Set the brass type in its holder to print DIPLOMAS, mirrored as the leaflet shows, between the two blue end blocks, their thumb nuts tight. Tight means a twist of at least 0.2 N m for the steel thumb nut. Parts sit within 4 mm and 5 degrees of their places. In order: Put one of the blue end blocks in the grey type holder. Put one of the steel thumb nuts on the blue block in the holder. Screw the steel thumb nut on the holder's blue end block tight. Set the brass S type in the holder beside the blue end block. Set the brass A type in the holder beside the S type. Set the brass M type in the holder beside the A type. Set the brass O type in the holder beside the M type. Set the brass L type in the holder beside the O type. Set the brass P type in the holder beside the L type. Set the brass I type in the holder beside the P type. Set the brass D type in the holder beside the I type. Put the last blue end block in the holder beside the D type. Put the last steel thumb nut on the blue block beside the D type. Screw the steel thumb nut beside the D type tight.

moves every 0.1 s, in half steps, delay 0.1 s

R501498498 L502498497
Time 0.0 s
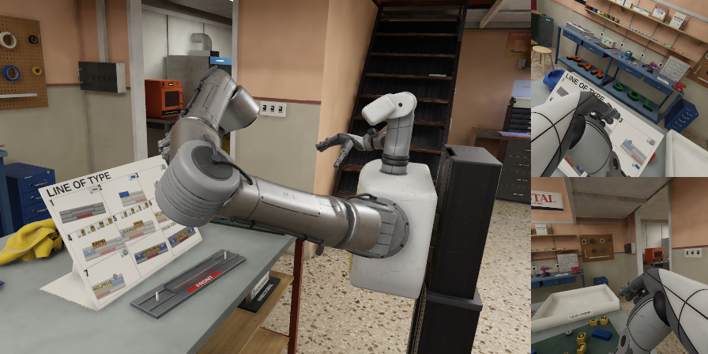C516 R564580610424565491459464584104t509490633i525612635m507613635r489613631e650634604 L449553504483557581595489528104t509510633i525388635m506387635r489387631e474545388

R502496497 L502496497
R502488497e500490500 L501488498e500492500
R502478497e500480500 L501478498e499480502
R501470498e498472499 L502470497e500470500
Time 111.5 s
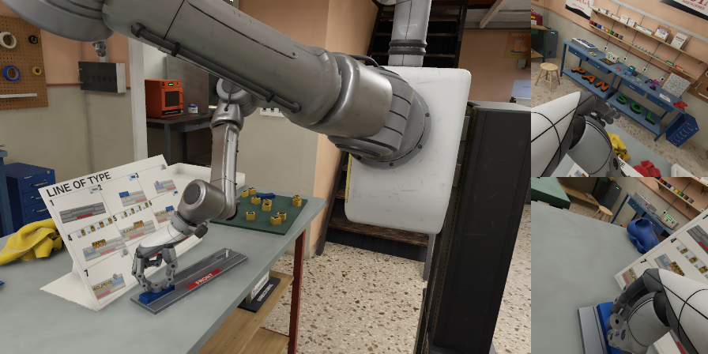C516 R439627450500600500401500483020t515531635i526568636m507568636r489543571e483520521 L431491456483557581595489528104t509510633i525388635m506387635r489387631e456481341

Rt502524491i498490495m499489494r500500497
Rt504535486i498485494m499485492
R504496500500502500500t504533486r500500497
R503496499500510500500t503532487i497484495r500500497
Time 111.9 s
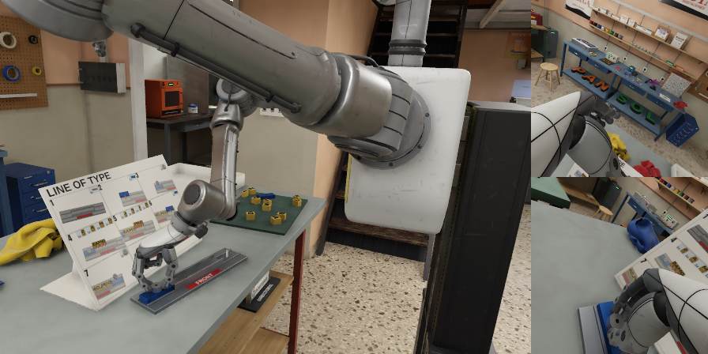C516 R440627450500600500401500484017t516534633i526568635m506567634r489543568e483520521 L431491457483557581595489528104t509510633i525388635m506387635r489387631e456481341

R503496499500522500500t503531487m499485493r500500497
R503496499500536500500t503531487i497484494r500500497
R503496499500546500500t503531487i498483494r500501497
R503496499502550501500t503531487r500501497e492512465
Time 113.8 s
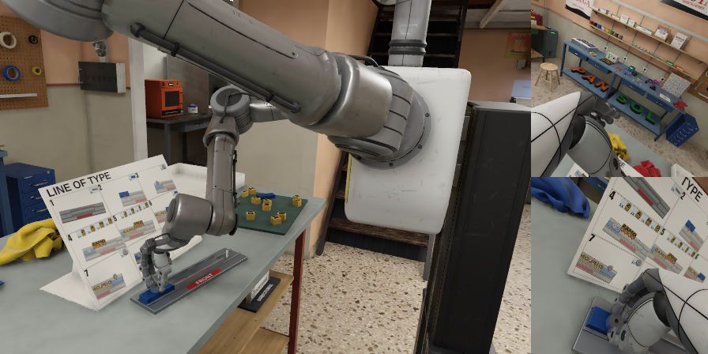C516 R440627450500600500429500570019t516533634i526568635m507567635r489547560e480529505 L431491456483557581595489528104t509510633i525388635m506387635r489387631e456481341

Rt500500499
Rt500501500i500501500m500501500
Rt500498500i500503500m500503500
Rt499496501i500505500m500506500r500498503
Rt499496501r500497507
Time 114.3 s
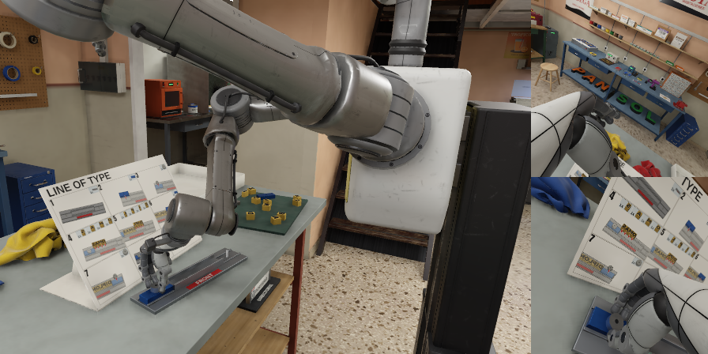C516 R440627450500600500429500570024t515530633i526571635m507570635r489547560e480529504 L431491456483557581595489528104t509510633i525388635m506387635r489387631e456481341

Rt500498501i500502500m500502500r500497507
R502498501500498500500r500499506
R502498501500482500500i499500500r500500504
R503496502500464500500m499500500r500500503e501484519
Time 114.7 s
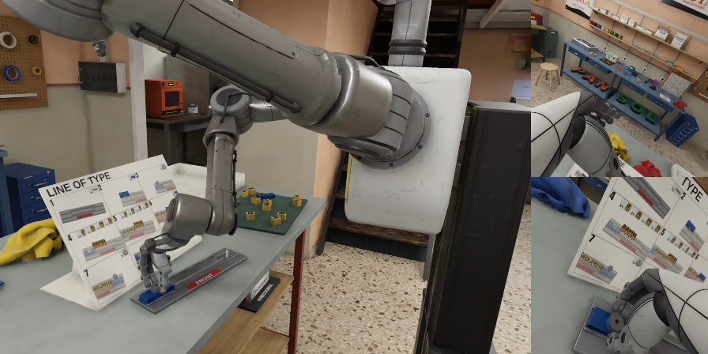C516 R439627450501600500428501569030t515527634i526574635m507574635r489544568e480529505 L431491456483557581595489528104t509510633i525388635m506387635r489387631e456481341

R503496502499442502500
R503496502499424502500e506468550
R503498502497414501500r500500501
R503500502498414499500e510476554
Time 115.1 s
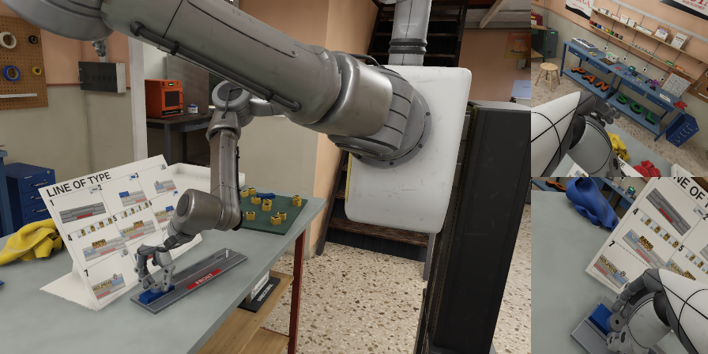C516 R439627450500600501405500530030t515527634i525574635m506574635r489544571e481523514 L431491456483557581595489528104t509510633i525388635m506387635r489387631e456481341

R505500503498430499500
R503498502498450499500
R503498502497472501500
Re501498505
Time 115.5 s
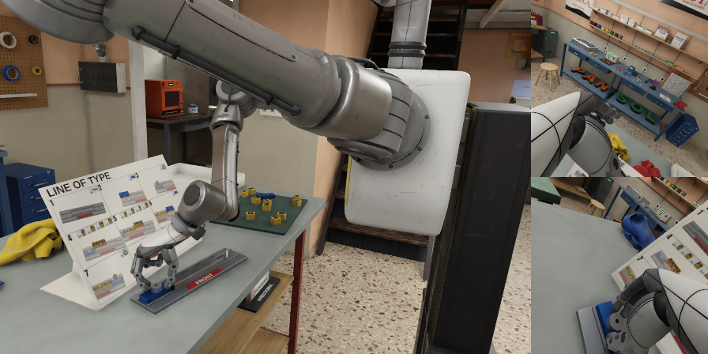C516 R440627450500600501401500485030t515527634i525574635m506574635r489544571e483520521 L431490457483557581595489528104t509510633i525388635m506387635r489387631e456482341

R502498501
hold
hold
hold
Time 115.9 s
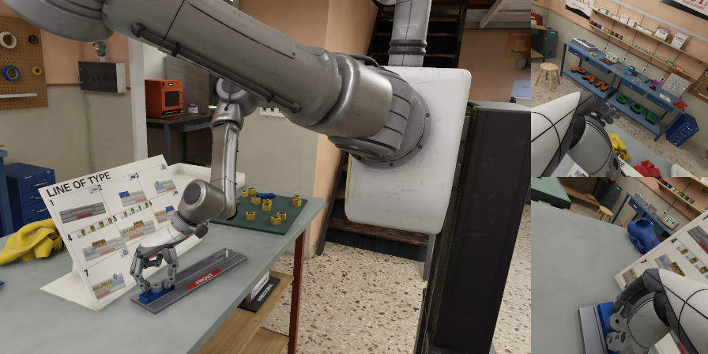C516 R439627450500600500401500483030t515527634i525574635m506574635r489544571e483520521 L431491456483557581595489528104t509510633i525388635m506387635r489387631e456482341

Rt500503500i500499500m500498500
Rt501506500i500495500m500495500
Rt501506500i500492500m500492500
Rt501505500i500490500m500495500
Rt500500499i500499500
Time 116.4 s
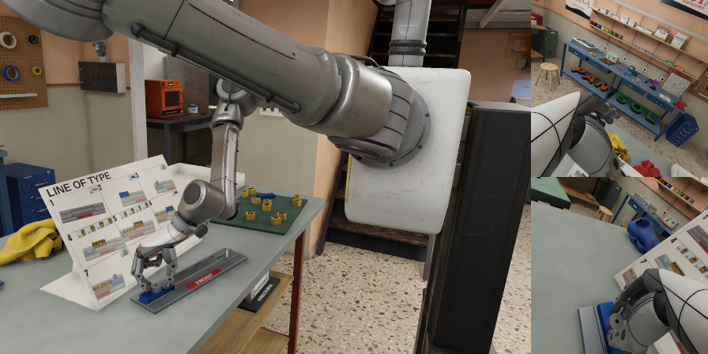C516 R439627450500600500401500483021t515532635i525569636m506568636r489544571e483520521 L431491456483557581595489528104t509510633i525388635m506387635r489387631e456482341

Rt501513496i499495498m500495497r500500499
Rt503527490i498489495m500489494r500500497
Rt504535485i498483493m499485492
R503498502500502500500t504534486m499485493r500500497
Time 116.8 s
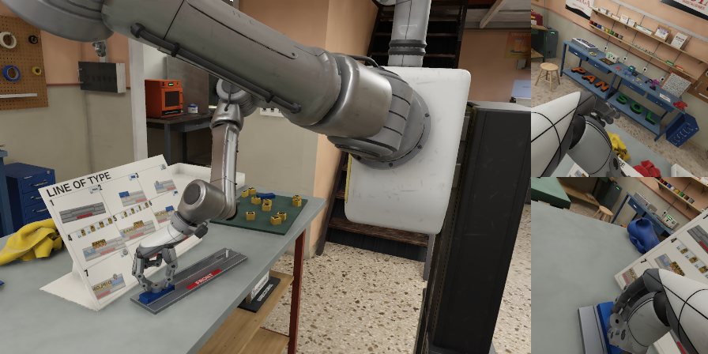C516 R440627450500600500401500483017t516534634i526568635m506566634r489544569e483520521 L431491457483557581595489528104t509510633i525388635m506387635r489387631e456482341

R502496501500510500500t504533486i497483494r500500497
R503496499500522500500t503533486m500486494r500500497
R503496499500536500500t503533486r500500497
R503496499500546500500t503533486r500501497
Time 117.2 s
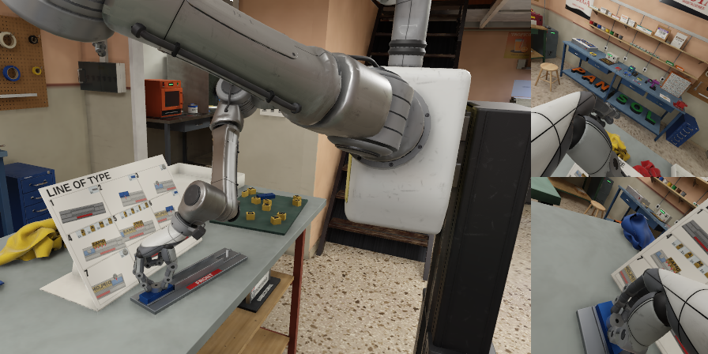C516 R440627450500600499400500498016t516535634i525568635m506566634r489544565e482521519 L431491456483557581595489528104t509510633i525388635m506387635r489387631e456482341

R503498499500550500500t503533486r500501497e492512465
R502498501502552501500t503533486r500501497
R502498501502554501500t503532486
R502496501500554500500t503533486r500501498e492520461
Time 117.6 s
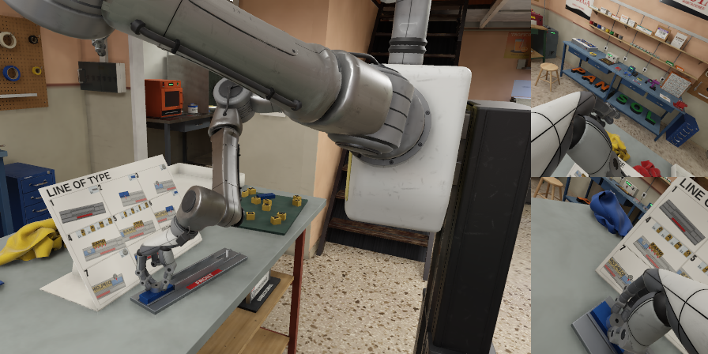C516 R440627450500600499406500535016t516535634i525568635m506566634r489545562e481525512 L431491456483557581595489528104t509510633i525388635m506387635r489387631e456481341

R500496500501552498500t503532486
R500496500503550499500t503533486r500501499
R502496501502542501500t503533486
R502496501500532500500t503533486
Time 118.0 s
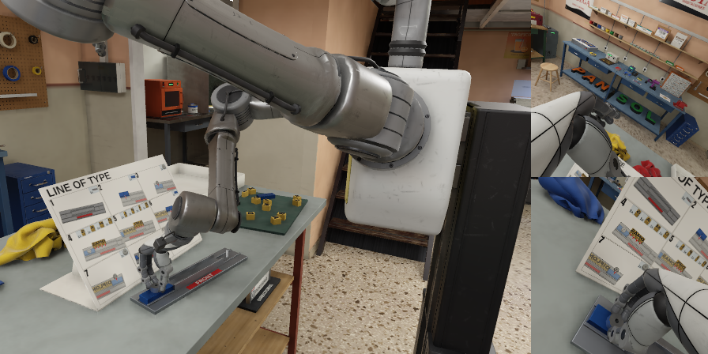C516 R440627450501600500424501565016t516535634i525568635m506566635r489546560e480529506 L431491456483557581595489528104t509510633i525388635m506387635r489387631e456482341

R502498501500518500500t503533486
Rt503533486
Rt503533486
Rt503533486
Rt502525491i498487496m500490496
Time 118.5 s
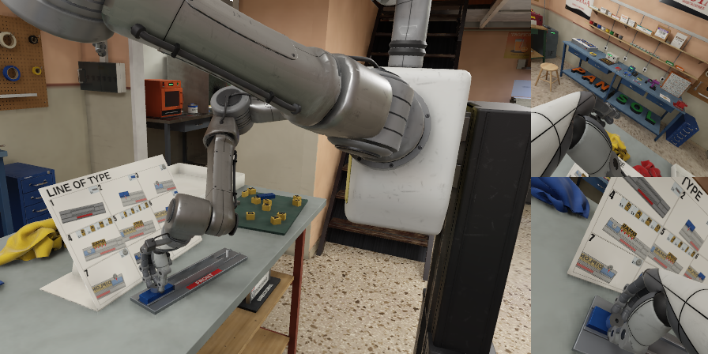C516 R440627450501600500429500570017t516534634i525569635m506566635r489546560e480530505 L431491456483557581595489528104t509510633i525388635m506387635r489387631e456482341

Rt500509498i499495499m500496499
Rt500499500i500501500m500501500
hold
R502498501i500501500
Rt500500499i500501500m500501500
Rt500498500i500503500m500503500
Rt499495500i500505500m500506500r500499503
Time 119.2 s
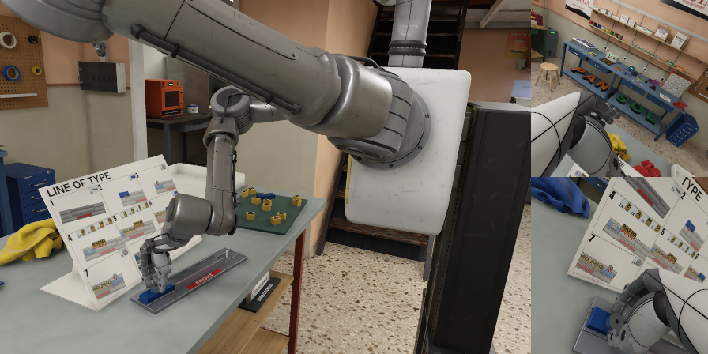C516 R440627450501600500429501571023t515531634i526571635m506569635r489546560e480530505 L431491456483557581595489528104t509510633i525388635m506387635r489387631e456482341

Ri500503500r500498506
Rt500497500i500501500r500497507
R503498502500496500500m501501500r500499506
R503496502500482500500t500501500r500500505e500490507
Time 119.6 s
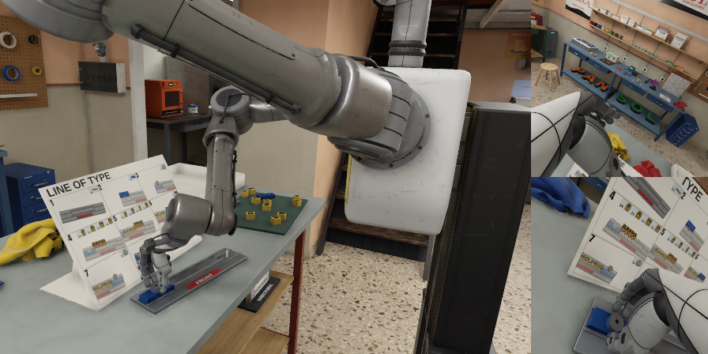C516 R440627450501600500428501570031t515527634i526574635m506574635r489543568e480530505 L431491456483557581595489528104t509510633i525388635m506387635r489387631e456482341

R502496501499464502500
R502496501499442502500r500500502e502474533
R503498502500424500500
R503498502498414499500e510470559
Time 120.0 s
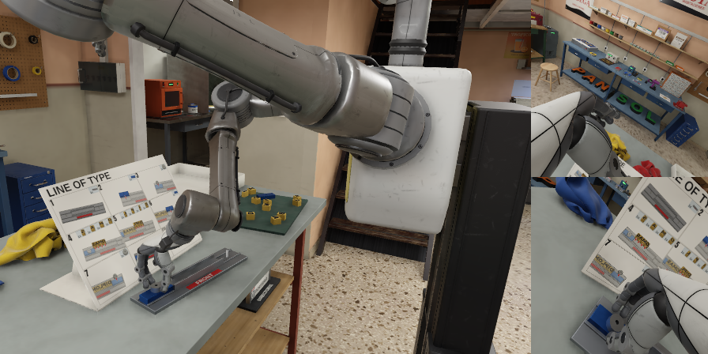C516 R439627450500600501407500537030t515528634i526574635m507574635r489544571e481525511 L431491456483557581595489528104t509510633i525388635m506387635r489387631e456482341

R502500504497416501500
R504500505497430501500e511482545
R505500503498448499500
R503498502498472499500
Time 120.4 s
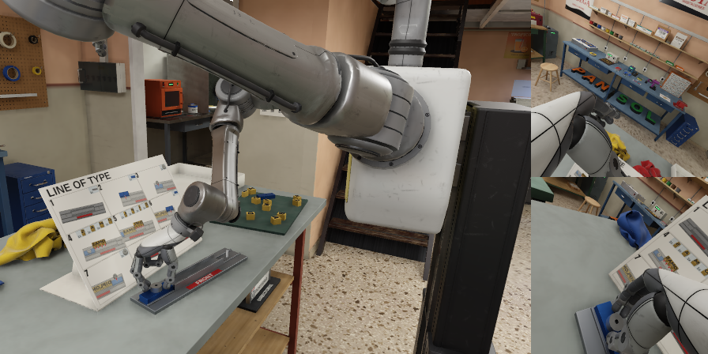C516 R439627450500600501401500487030t515528634i526574635m507574635r489544571e482520520 L431491457483557581595489528104t509510633i525388635m506387635r489387631e456481341

hold
hold
hold
hold
Rt500503500i500497500m500497500
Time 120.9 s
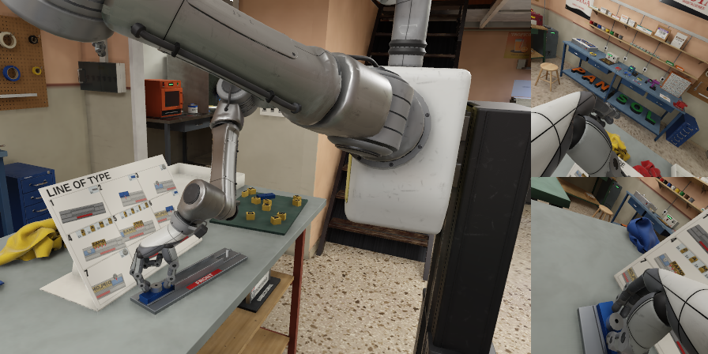C516 R439627450500600500401500484029t515528634i526574635m507574635r489544571e483520521 L431491456483557581595489528104t509510633i525388635m506387635r489387631e456481341

Rt501506500i500493500m500494500
Rt501509500i500490500m500491500
Rt501504500i500497500m500496500
Rt500500499i500498499m499500500
R504500500500498500500t501513496i498492497m499495497r500500499
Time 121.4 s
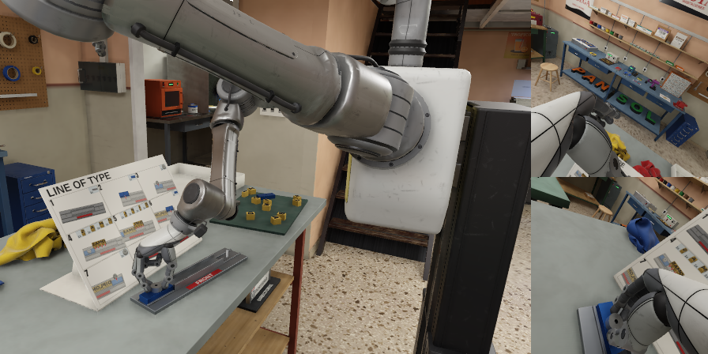C516 R439627450500600500401500484020t515532635i526569636m507568636r489544571e483520521 L431491456483557581595489528104t509510633i525388635m506387635r489387631e456481341

Rt503526491i498485495m499489495r500500497
Rt504534486i497481493m500485493
R503498499500506500500t503533486r500500497
R503498499500516500500t503533486i496481493m499485493r500500497
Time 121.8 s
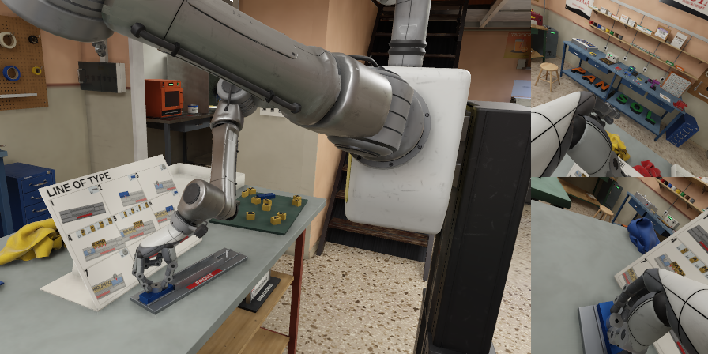C516 R440627450500600500401500483016t516535634i527568635m507567634r489544568e483520521 L431491457483557581595489528104t509510633i525388635m506387635r489387631e456481341

R503498499500530500500t503532486r500500497
R503498499500542500500t503532486r500500497e493512473
R503498499500550500500t503532486r500501497
R501498498500552500500t503532486m501486494r500501497e491514460
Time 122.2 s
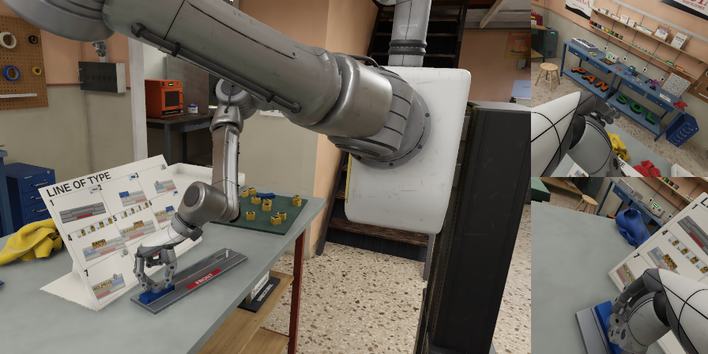C516 R440627450500600500400500507016t516535634i526568635m505566634r489544564e482522517 L431491456483557581595489528104t509510633i525388635m506387635r489387631e456482341

R501498498500552500500t503532486r500501497
R501498498502552501500t503532486r500501498
R501498498502552501500t503533486
R501498498500552500500t503532486r500502499e496522463
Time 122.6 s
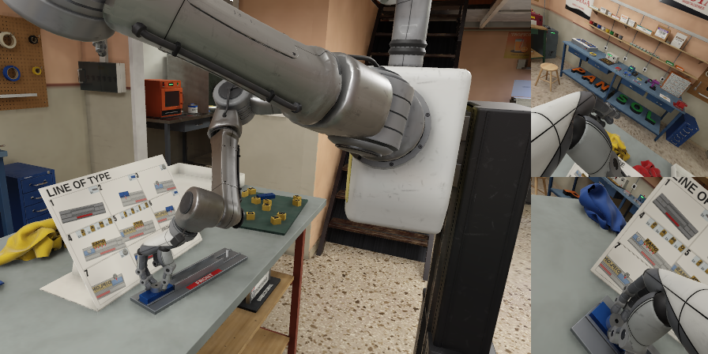C516 R440627450500600500410500543016t516535634i526568635m506566635r489545561e481526510 L431491457483557581595489528104t509510633i525388635m506387635r489387631e456481341

R501498498500548500500t503533486
R501498498500538500500t503532486
R500498500500524500500t502532486
Rt502532486
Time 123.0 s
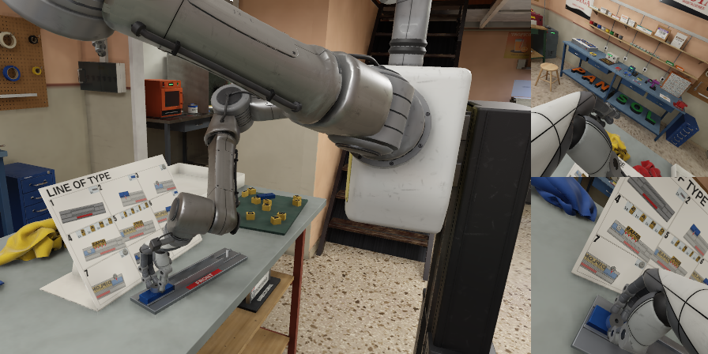C516 R440627450501600500427501569016t516535634i526568635m506566635r489547560e480530505 L431491456483557581595489528104t509510633i525388635m506387635r489387631e456481341

Rt502532486
Rt502532486
Rt502532486
Rt501517494i498490497m500493497
Rt500500501i500499500m500499500
Rt500499500i500501500m500501500
hold
R503498499t500500499i500501500m500501500
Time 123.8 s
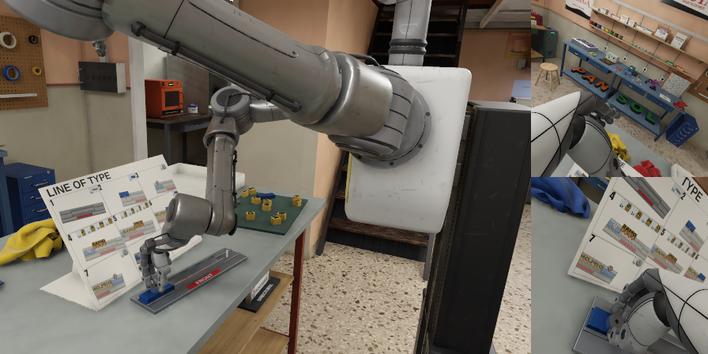C516 R440627450501600500429501570021t515532634i526570636m506568635r489547560e480530505 L431491456483557581595489528104t509510633i525388635m506387635r489387631e456481341

Ri500501500m500501500
Rt499496500i500505500m500505500
Rt499495500i499506500m500506500r500498505
Rt499496500i500503500m501506500
Ri500499500m500502500r500499506
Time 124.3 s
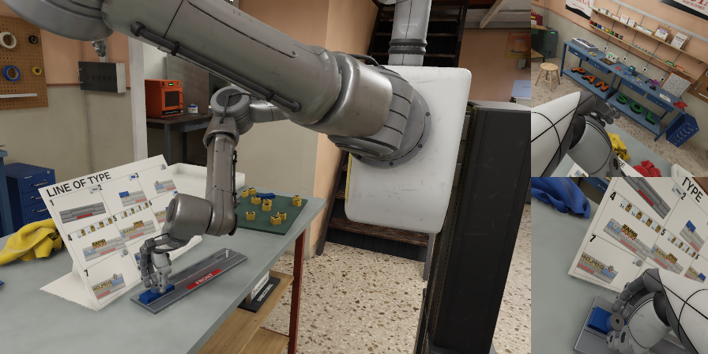C516 R440627450501600500429501570031t515528634i526576636m506574635r489545564e480530504 L431491456483557581595489528104t509510633i525388635m506387635r489387631e456481341

R503498502500492500500r500499506
R503496502500474500500m500499500e499484513
R501496503499452502500r500499504
R502496501499430502500r500499502e505472544
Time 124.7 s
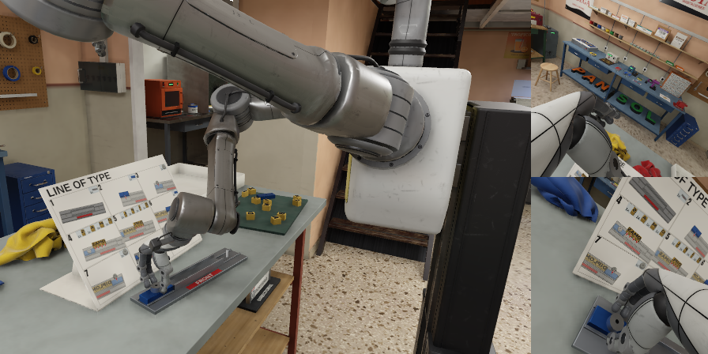C516 R439627450500600500417500556030t515527634i526573636m507574635r489544570e480527507 L431491456483557581595489528104t509510633i525388635m506387635r489387631e456482341

R502498504500418500500
R505500503498414499500e511472557
R505500503497422501500
R503498502497438501500
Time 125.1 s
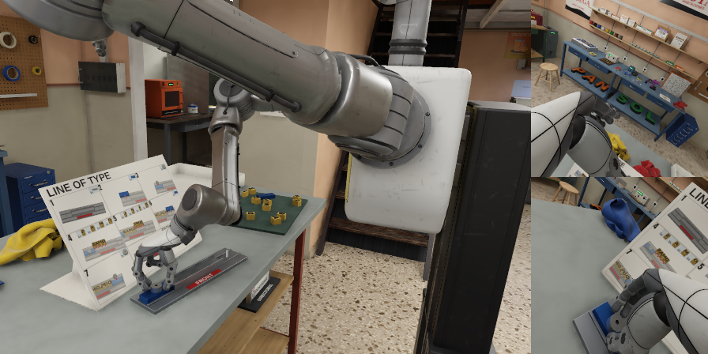C516 R439627450500600501400500501030t515527634i526573636m507574635r489543571e482521518 L431490457483557581595489528104t509510633i525388635m506387635r489387631e456481341

R503500502498460499500
hold
R502498501
hold
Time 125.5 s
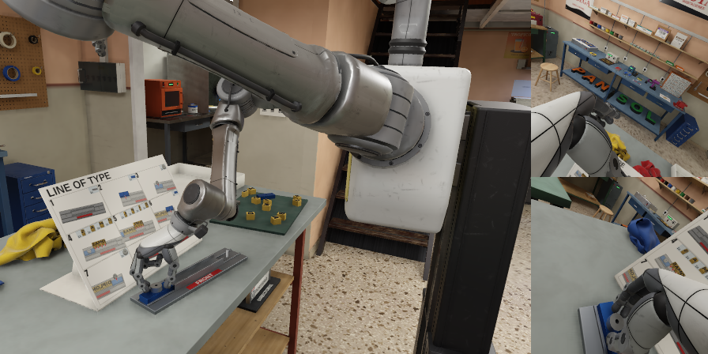C516 R439627450500600500401500483030t515527634i526573636m507574635r489543571e483520521 L431491456483557581595489528104t509510633i525388635m506387635r489387631e456481341

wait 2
Rt500502500i500495499m500497500
Rt501506500i500494499m500494500
Rt501509500i500495500m500491500
Rt501509500i500496500m500495500
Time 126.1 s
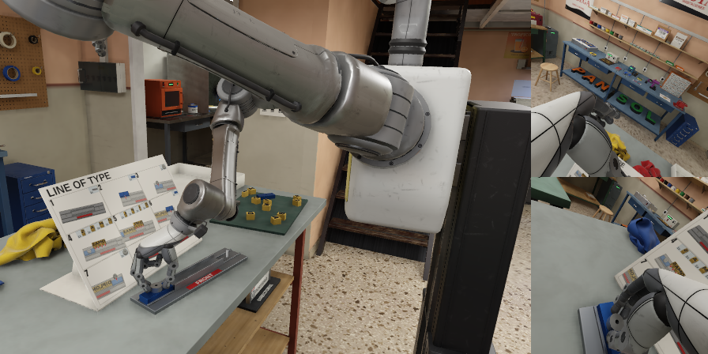C516 R439627450500600500401500483021t515532634i526569635m507569635r489543571e483521522 L431491456483557581595489528104t509510633i525388635m506387635r489387631e456481341

Rt500499500i499500500m500500499
Rt501512496i499495498m500494497r500500498
Rt502525490i498489496m499487494r500500497
Rt503528489i498487495m499486494r500500497
R502498501499504502500t502522492i498490496m499489495r500500497e499496495
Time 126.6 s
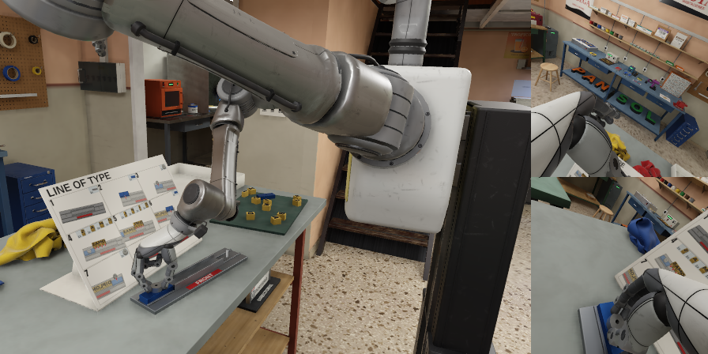C516 R440627450501600500401501483018t516534634i526567635m506568635r489543569e483521522 L431491456483557581595489528104t509510633i525388635m506387635r489387631e456481341

R502498501499516502500t501521493i498490497r500500497e497498489
R502498501500530500500t501521493r500500497
R502498501500542500500t501521492r500500497
R502498501500548500500t502524491i498488496m500488495r500501497
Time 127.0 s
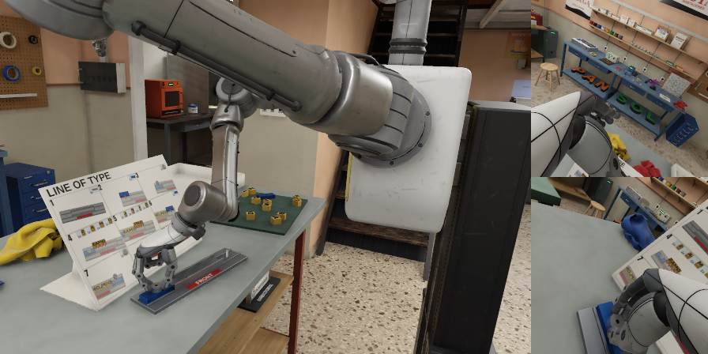C516 R439627450500600499400500498017t516534634i525567635m506568635r489543565e482522518 L431491456483557581595489528104t509510633i525388635m506387635r489387631e456481341

R503498502500552500500t502528488i498487495m500486494r500501497e492514465
R503498502502552501500t502531487i498485495m500485494r500501497
R502498501502552501500t502527489i498487495m500487494r500501498
R502498501501552498500t502529488i497486495m500486494e494520462
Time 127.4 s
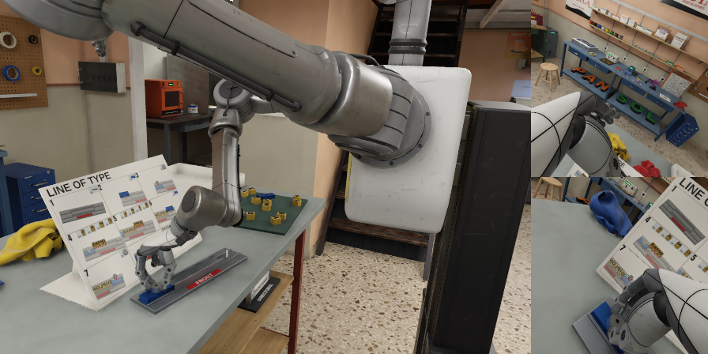C516 R440627450500600499406500535016t516534633i526567635m506567635r489545562e481526512 L431491456483557581595489528104t509510633i525388635m506387635r489387631e456481341

R502498501501552498500t502530487i497485494m500485493r500502499
R502498501502546501500t502530487
R502498501502536501500t502530487
R502498501500524500500t501527489i497487495m499487494
